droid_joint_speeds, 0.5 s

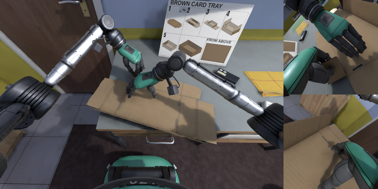R joints 57 37 -55 110 78 -70 -30, 436 -1 814, 1 4 -100, 3 100 4, 96, tips 15 -13 123, 21 106 124, 4 106 125, -13 107 121, -28 104 102. L joints 72 20 -49 72 87 -93 -68, 549 43 849, 1 1 -100, 33 94 1, 0, tips 16 -48 119, 25 -59 126, 4 -57 125, -12 -56 121, -28 -88 110. Torso joints 183. Base. Head 0 44. Camera 167 0 1218, 56 0 -83, 0 -100 0

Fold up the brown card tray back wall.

[0.04, -0.12, -0.05, -0.06, -0.03, -0.04, 0.02, 0.00, 0.000, 0.000, 0.000, 0.000, 0.000, 0.000, 0.000, 0.000, 0.000, 0.000, 0.000, 0.000, 0.000, 0.000, 0.000, -0.06, 0.13, 0.06, 0.10, 0.01, 0.02, 0.05, 1.00, 0.000, 0.000, 0.000, 0.000, 0.000, 0.000, 0.000, 0.000, 0.000, 0.000, 0.000, 0.000, 0.000, 0.000, 0.000, 0.000, 0.000, 0.000, 0.000, 0.00, 0.00]
